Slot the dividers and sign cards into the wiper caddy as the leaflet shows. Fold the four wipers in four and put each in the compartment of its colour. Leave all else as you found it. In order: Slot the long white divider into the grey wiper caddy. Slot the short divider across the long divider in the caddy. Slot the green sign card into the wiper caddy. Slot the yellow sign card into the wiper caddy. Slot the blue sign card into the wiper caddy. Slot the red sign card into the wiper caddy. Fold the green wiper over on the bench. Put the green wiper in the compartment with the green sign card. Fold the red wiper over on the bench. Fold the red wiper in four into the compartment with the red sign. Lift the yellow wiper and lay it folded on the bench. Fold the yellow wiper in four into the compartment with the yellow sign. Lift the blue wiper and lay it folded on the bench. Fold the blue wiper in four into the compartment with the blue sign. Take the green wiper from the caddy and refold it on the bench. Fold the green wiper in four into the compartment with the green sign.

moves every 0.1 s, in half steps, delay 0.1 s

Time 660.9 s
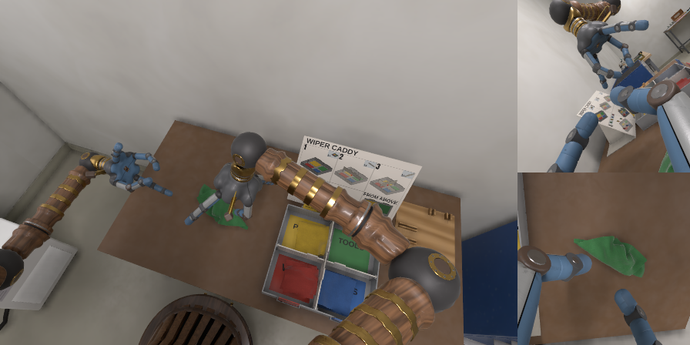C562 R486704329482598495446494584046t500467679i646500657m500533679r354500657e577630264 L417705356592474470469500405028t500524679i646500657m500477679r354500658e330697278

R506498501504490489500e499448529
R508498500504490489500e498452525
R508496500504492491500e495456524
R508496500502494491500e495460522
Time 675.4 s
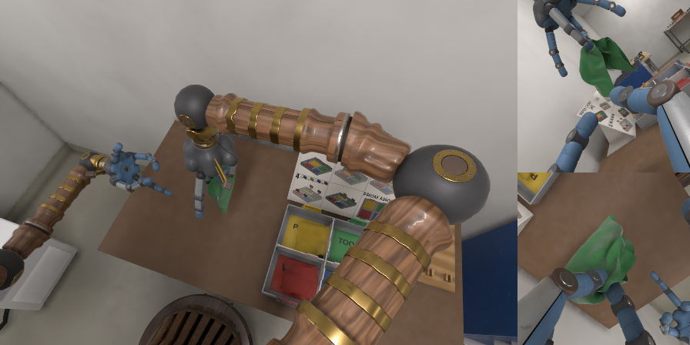C562 R476672337500600500405500532000t500493679i616500677m500512680r384500677e566585286 L417705356592474470469500405028t500524679i646500657m500477679r354500658e331697278

R503436493e503472493
R503438493e499468494
R501438494e502468491
R501444494e501474494
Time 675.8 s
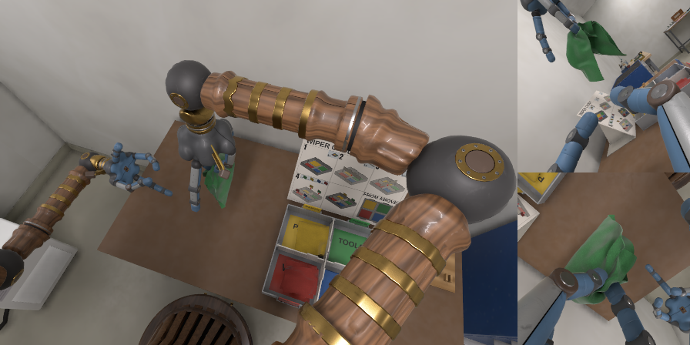C562 R476657336500600500405500532000t500493679i616500677m500512680r384500677e566577283 L417705356592474470469500405028t500524679i646500657m500477679r354500658e331697278

R503452493e497478497
R503466495e501486496
R501480496e501494498
R501490498e500498500
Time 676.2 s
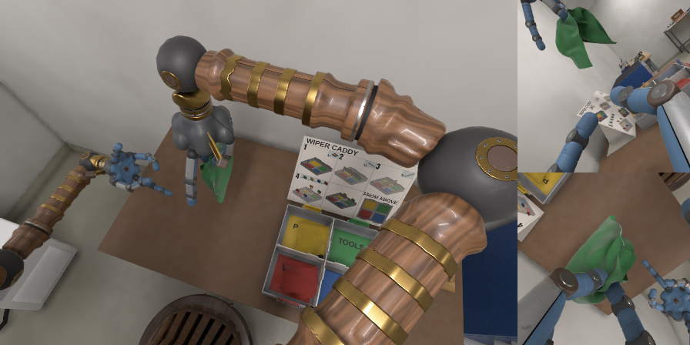C562 R477648336500600500405500532000t500493679i616500677m500512680r384500677e566573282 L417705356592474470469500405028t500524679i646500657m500477679r354500658e331697278

hold
hold
hold
hold
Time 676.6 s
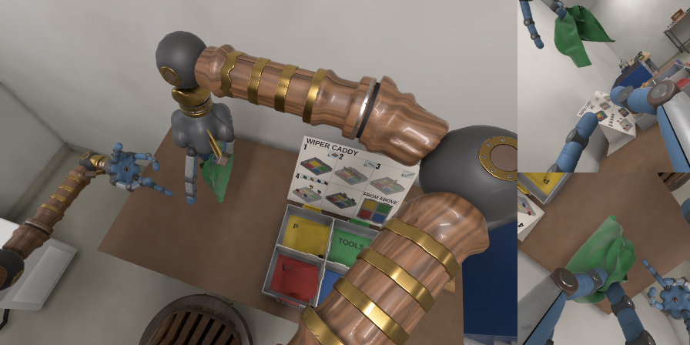C562 R477648336500600500405500532000t500493679i616500677m500512680r384500677e566573282 L417705356592474470469500405028t500524679i646500657m500477679r354500658e331697278

hold
R499500494
hold
hold
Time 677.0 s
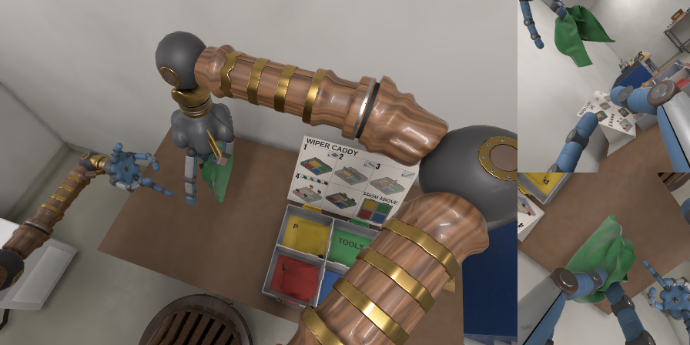C562 R476648336500600500405500532000t500493679i616500677m500512680r384500677e566573282 L417705356592474470469500405028t500524679i646500657m500477679r354500658e331697278

hold
hold
hold
hold
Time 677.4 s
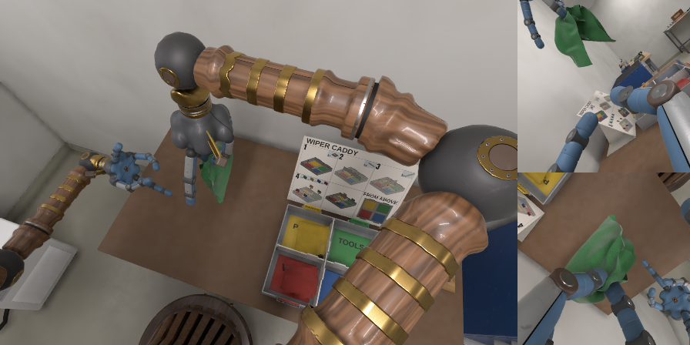C562 R476648336500600500405500532000t500493679i616500677m500512680r384500677e566573282 L417705356592474470469500405028t500524679i646500657m500477679r354500658e331697278

hold
hold
hold
hold
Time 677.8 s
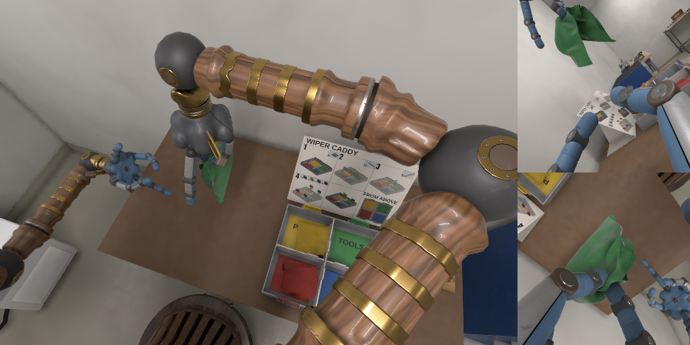C562 R476648336500600500405500532000t500493679i616500677m500512680r384500677e566573282 L417705356592474470469500405028t500524679i646500657m500477679r354500658e331697278

hold
hold
hold
R501498498500496502500
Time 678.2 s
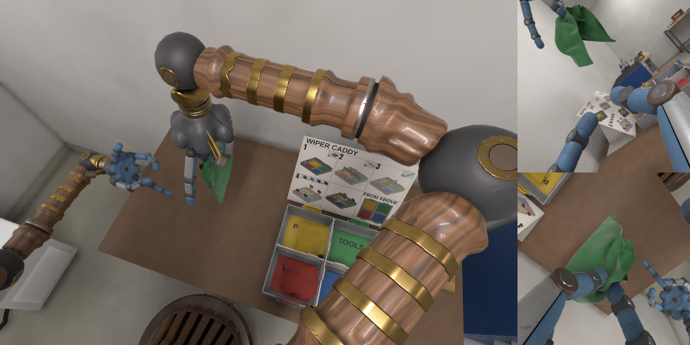C562 R476648336500600500405500532000t500493679i616500677m500512680r384500677e566573282 L417705356592474470469500405028t500524679i646500657m500477679r354500658e331697278

R501498498500492502500 L503498495
R501496498500486500500 L507496494500500498500
R500496498500480500500 L508494492499500496500
R498496500502476500500 L510494491499500494500
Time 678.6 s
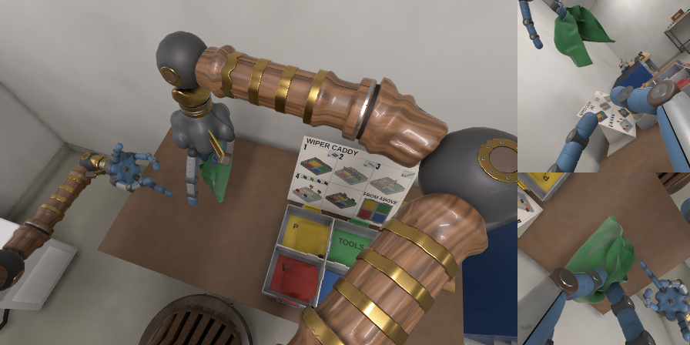C562 R476647336500600500403500524000t500493679i616500677m500512680r384500677e566574283 L418704355591473470469500405028t500524679i646500657m500477679r354500658e332698277

R500494500502472500500e497504505 L514494491499500494500
R500494500500470500500 L518492488498500492500
R500494500500470500500 L520492487498500492500
R500494500500470500500 L522492487496500491500e512508499
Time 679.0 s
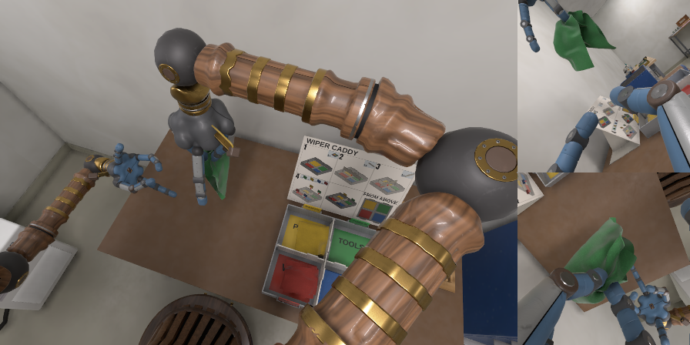C562 R476647337500600500400500502000t500493679i616500677m500512680r384500677e566575283 L421703354590468470469500405028t500524679i646500657m500477679r354500658e335699276

R498494500502470500500 L523488484496500491500e514508497
R498494500502470500500 L527488483497500488500e523510495
R498494500500470500500 L528488481497500486500e527510494
R500496500500470500500 L528488481495500489500
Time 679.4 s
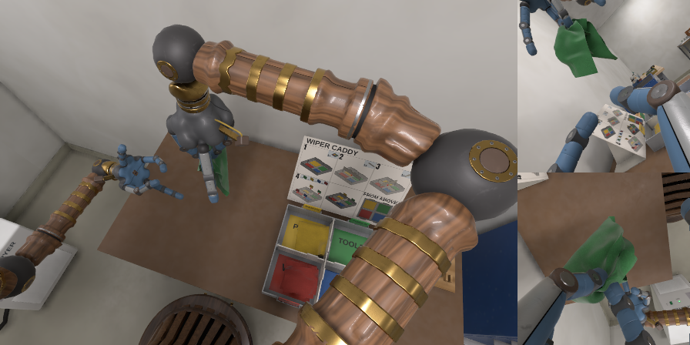C562 R476645337500600500402500478000t500493679i616500677m500512680r384500677e565577284 L427701351587460471469501405028t500524679i646500657m500477679r354500658e340702273

R500494500500470500500e497504505 L529488483495500489500
R498494500500470500500 L527488483495500487500
R498494500502470500500 L526488481495500487500
R498494500502470500500 L526488481497500488500
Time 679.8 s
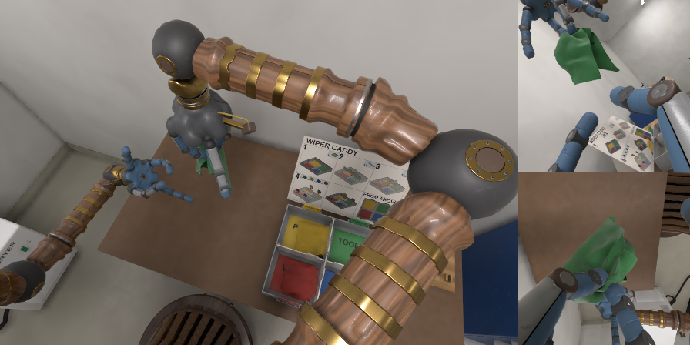C562 R475645338500600500410500456000t500493679i616500677m499512680r384500677e565578285 L433698348583451473469500405028t500524679i646500657m500477679r354500658e346704270

R498494500500472500500 L528486481497500488500
R498496500500472500500e495504505 L529486483495500489500
R498496500500470500500 L529488483495500487500
R498494500500470500500 L526488481497500486500e520504499
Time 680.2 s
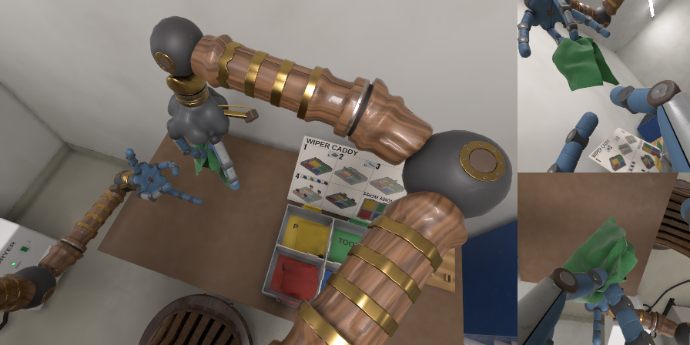C562 R475644339500600500423500436000t500493679i616500677m499512680r384500677e564579286 L439695345578443474469500405028t500524679i646500657m500477679r354500658e353707267

R498494500500470500500 L526488481497500488500e518502500
R498494500502470500500 L526488481495500489500e522502497
R498494500502470500500 L528488481495500487500e524504496
R498494500500470500500 L526488481495500487500e520504499
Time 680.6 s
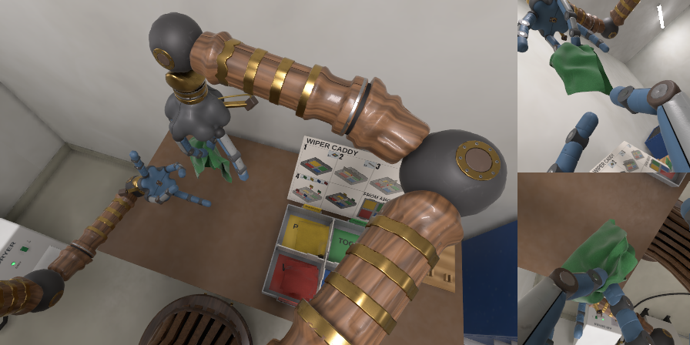C562 R475643340500600500438500421000t500493679i616500677m498512680r384500677e564580286 L444693342573436476469500405028t500524679i646500657m500477679r354500658e357707266

R498494500500470500500 L526488481495500489500
R496494501500470500500 L525488484497500488500
R496494501500470500500 L523488484497500488500
R498494500502470500500e497500503 L521488485496500491500
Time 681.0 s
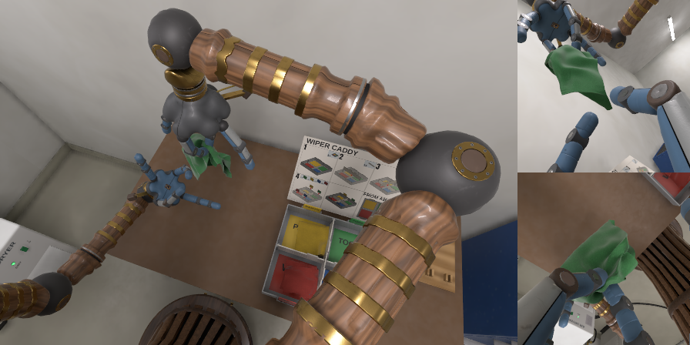C562 R474642341499600500461500408000t500493679i616500677m498512680r384500677e563582287 L451690339565427478468501405028t500524679i646500657m500477679r354500658e363708265

R498494500502470500500 L519490485496500493500
R498494500500472500500 L515492486498500492500
R496494501500472500500 L512492489499498494500
R496496501500474500500 L508494492497498497500
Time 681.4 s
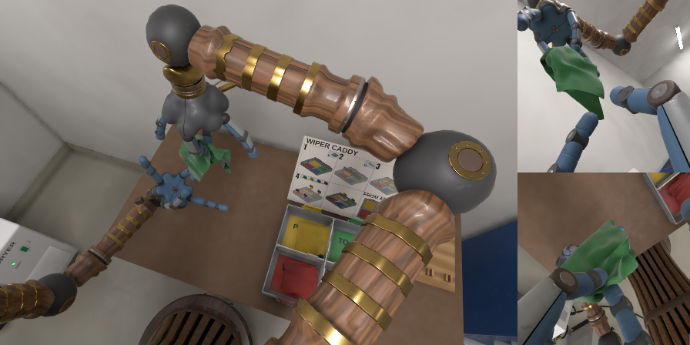C562 R474641341499600500483500401000t500493679i616500677m498512680r384500677e563582288 L455688337560423479468500405028t500524679i646500657m500477679r354500658e366709264

R498496500500478500500 L506496492497500497500
R498496500500484500500 L504496493
R498496499500492500500 L501496494500500498500
hold
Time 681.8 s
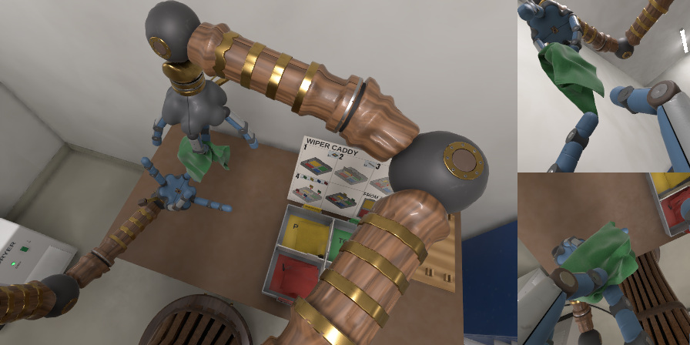C562 R474640342499600500499500400000t500493679i616500677m497512680r384500677e562583289 L457687336559421481469500405028t500524679i646500657m500477679r354500658e367709263

R499498496502498500500
hold
hold
hold
